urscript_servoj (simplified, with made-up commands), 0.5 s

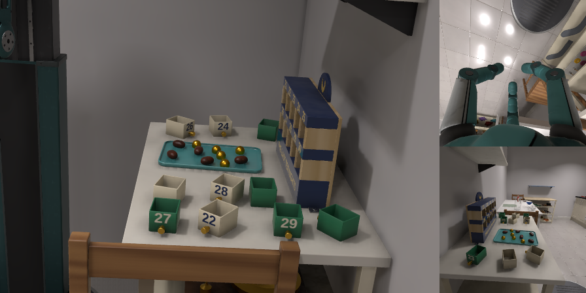R joints 14 -3 112 -41 -101 -105, 333 -136 106, 0 0 -100, 17 99 0, 38, tips 0 -27 152, 23 13 152, -23 14 152. Torso joints 845. Base. Camera 1542 511 583, -94 4 -35, 2 100 7
servoj([0.2445, -0.0606, 1.9544, -0.7115, -1.7679, -1.8405])
rq_move(190)
set_thumb([0.000, -0.027, 0.152])
set_index([0.023, 0.013, 0.152])
set_middle([-0.023, 0.014, 0.152])
set_torso([0.845])
set_base([0.000, 0.000, 0.0000])

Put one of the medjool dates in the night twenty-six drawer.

servoj([0.2380, -0.0582, 1.9515, -0.7140, -1.7720, -1.8363])
set_thumb([0.000, -0.027, 0.153])
set_index([0.024, 0.013, 0.152])
set_middle([-0.024, 0.014, 0.152])
set_base([0.046, 0.005, 0.2153])
